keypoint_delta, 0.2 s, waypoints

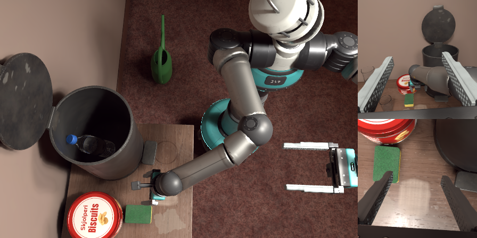R -103 1088 110, -41 91 2, 4 0 100, 79. L 250 684 119, -100 3 4, 4 -1 100, 80. Camera 1227, 1 95 32, 100 -1 0

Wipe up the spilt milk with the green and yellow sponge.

done
